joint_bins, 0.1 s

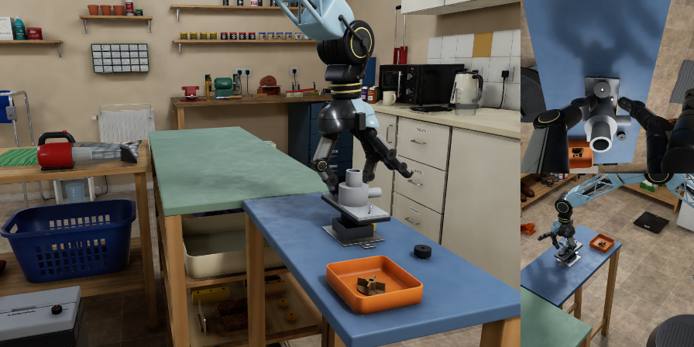R joints -26 51 -16 80 15 47 18, 836 220 960, 6 0 -100, 98 -20 6, 36, tips 0 -30 175, 30 125 157, 0 29 178, -30 122 159. Torso joints 575. Camera 284 -452 1204, 44 86 -25, 89 -46 -2

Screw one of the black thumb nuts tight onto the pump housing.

125 131 128 124 128 130 132 58 128 128 128 128 128 128 128 130 129 128 128 128 128
